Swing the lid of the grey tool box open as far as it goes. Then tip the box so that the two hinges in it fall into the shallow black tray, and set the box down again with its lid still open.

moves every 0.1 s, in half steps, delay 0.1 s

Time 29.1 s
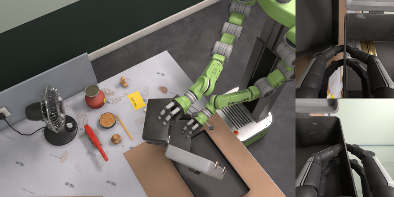C558 R503802406424513436488401493000t519490645i518503646m482503644r482489645e581814515 L531893432429534439472406479000t518507645i518494646m482495645r482508645e649877498

R617468442503476538500 L473478465502476536500
R614472445503476538500 L469474462502476536500
R604476451504476537500 L469466464503478534500
R594478456505478535500 L472462467504478530500
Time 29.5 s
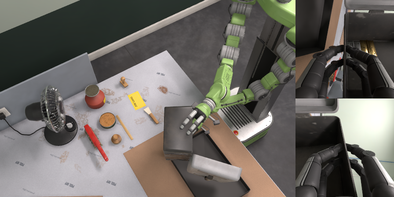C558 R526796391435497424515402490000t519490645i518503646m482503644r482489645e590817511 L524890423433518428501403475000t518506645i518494646m482495645r482508645e641880495

R579476463506480529500 L476452474505480526500
R572474469507482525500 L480448482506482523500
R564472475510484522500 L483444487508484521500
R560472478510486522500 L484440489509486519500
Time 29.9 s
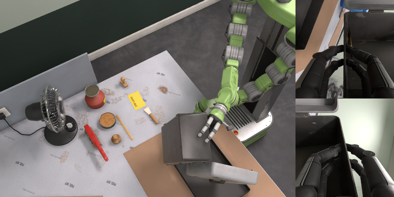C558 R542793381447491416535407488000t519490645i518503646m482503644r482489645e595814509 L519882417441510420523407471000t519506645i518493646m482495645r482508645e631878492

R563474483510486522500 L488438492509486519500
R572478488510486524500 L491436493508486521500
R579480492510486524500 L498434493508486523500
R582484497509486526500 L502436494508486523500
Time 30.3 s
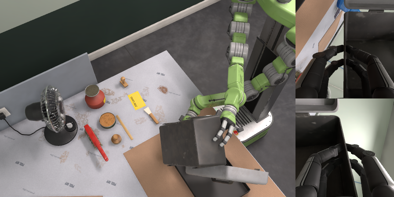C558 R556789375457491410550414485000t519490645i518503646m482503644r482489645e599806507 L516871414448508415539414467000t519506645i518494646m482495645r482508645e624874491

R573486500506488523500e520502502 L503442497507488519500
R557490506505492518500e515510500 L502452499504492516500
R531492509e506508500 L502470501502496509500
R509492511501498504500e498502499
